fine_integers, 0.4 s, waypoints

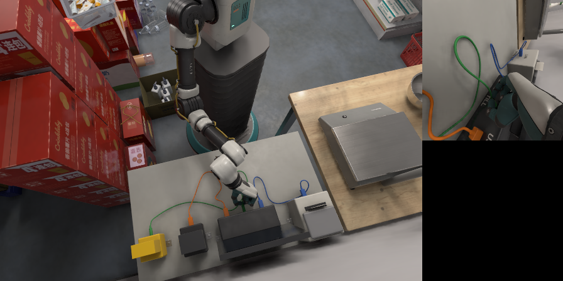R 559 -366 891, 49 -48 -73, 46 85 -25, 0, tips 18 36 107, 19 54 108, 7 45 64, -10 43 57, -22 42 51. Base. Camera 578 -508 1844, -31 21 -93, 62 79 -3
55880,-36637,89061,4852,24087,-5290,0,1816,3572,10721,1920,5391,10848,659,4454,6361,-978,4256,5684,-2181,4151,5148,0,0,0

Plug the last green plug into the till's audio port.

55855,-36628,89007,4857,24087,-5294,1076,1745,2772,10782,1772,6558,10802,658,4327,7159,-971,3992,6467,-2124,3982,5579,0,0,0
